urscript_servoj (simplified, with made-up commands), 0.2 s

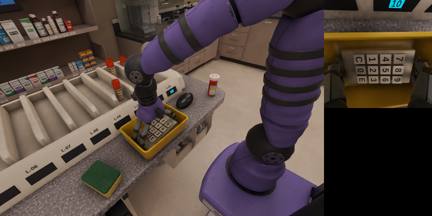R joints -29 4 4 120 -6 59 126, 365 169 1020, 0 -10 -99, 1 -99 10, 126, tips 18 -84 141, 18 84 140, -18 84 140, -18 -84 141. Torso joints 507. Camera 73 392 1430, 57 -51 -64, -70 -71 -6
servoj([-0.5036, 0.0770, 0.0698, 2.0858, -0.1092, 1.0332, 2.1957])
rq_move(0)
set_thumb([0.018, -0.084, 0.141])
set_index([0.018, 0.084, 0.140])
set_middle([-0.018, 0.084, 0.140])
set_ring([-0.018, -0.084, 0.141])
set_torso([0.507])

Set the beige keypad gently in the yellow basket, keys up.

servoj([-0.5031, 0.0628, 0.0704, 2.0634, -0.1073, 1.0708, 2.1912])
set_thumb([0.018, -0.082, 0.141])
set_index([0.018, 0.083, 0.141])
set_middle([-0.018, 0.083, 0.141])
set_ring([-0.018, -0.083, 0.141])
